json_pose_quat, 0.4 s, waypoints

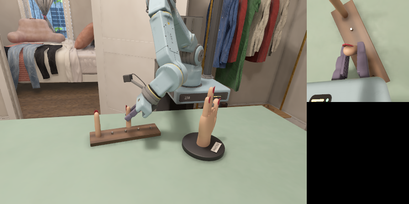R 497 -391 881, -11 -69 -71, -99 16 0, 16. Camera 1066 -439 1178, -89 21 -40, 21 98 4
{"arm": {"position": [0.497, -0.391, 0.881], "rotation": [0.288, 0.599, -0.705, 0.248], "gripper": 0.016}}

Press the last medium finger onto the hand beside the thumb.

{"arm": {"position": [0.511, -0.350, 0.914], "rotation": [0.228, 0.740, -0.555, 0.305], "gripper": 0.000}}
